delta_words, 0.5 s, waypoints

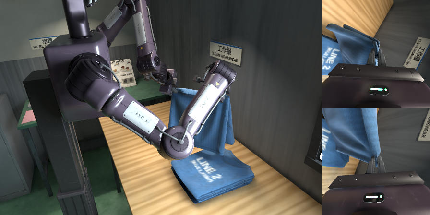R 249 413 929, 35 67 66, 31 -75 59, 7. L 45 414 1038, 35 67 66, 31 -75 59, 7. Base. Camera 842, -3 44 90, 100 6 0

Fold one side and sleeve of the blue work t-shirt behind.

R right 25 near 20 cw 6 close 7 L right 38 up 1 away 2 cw 7 close 7 B500500500
